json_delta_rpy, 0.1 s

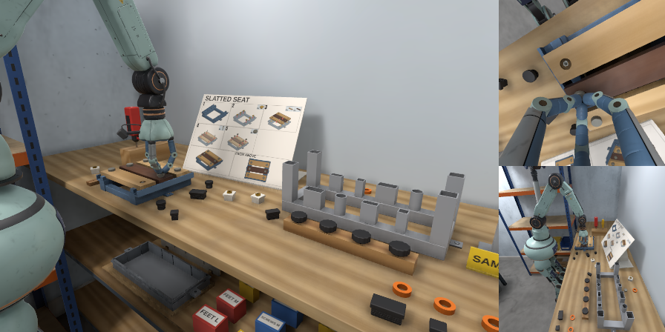R 385 12 78, -1 -1 -100, 83 56 -1, 4, tips 0 -9 143, 9 5 146, -10 6 146. Base. Camera -114 -726 354, 74 60 -30, 62 -78 -2

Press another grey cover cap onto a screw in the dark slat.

{"arm": {"position": {"x": 0.1, "y": 0.1, "z": -1.1}, "grip": 0.00}}
